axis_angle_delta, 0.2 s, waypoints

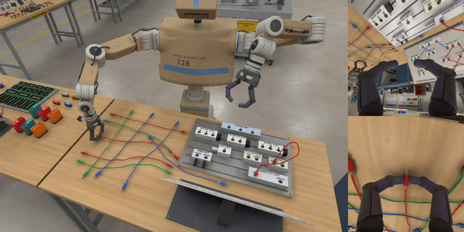R 442 -479 8, 0 0 -100, -100 9 0, 7, tips 0 -11 129, 0 12 130. L 429 197 304, 36 -30 -88, 64 77 0, 31, tips 0 24 130, 0 -24 131. Base. Camera 1130 95 871, -72 -16 -68, -18 98 -4

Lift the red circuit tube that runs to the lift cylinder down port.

right position: 0.0 0.1 1.5; rotation: 0.95 0.28 0.15 0.1; gripper: 0.0; thumb: 0.0 1.4 -0.9; index: 0.0 -2.3 -1.7
left position: 0.0 0.0 0.0; rotation: 0.00 -1.00 0.04 0.1; gripper: 3.1; thumb: 0.0 0.0 0.0; index: 0.0 0.0 0.0
base: 0.0 0.0 0.0
